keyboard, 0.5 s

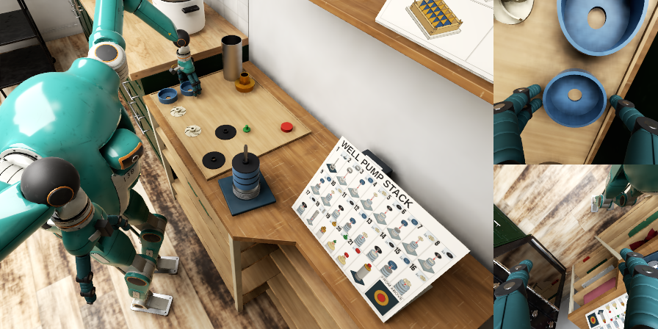R -276 595 283, 0 100 -1, 10 1 99, 126, tips 0 -75 146, 12 74 147, -12 74 147. L -271 899 1270, 1 100 0, -68 1 73, 102, tips 0 60 145, 12 -59 146, -12 -59 146. Base. Camera 1730, 0 75 66, 100 1 0

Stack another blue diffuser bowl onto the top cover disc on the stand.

L> f1 x27 thumb 0 -15 0 index 0 14 0 middle 0 13 0
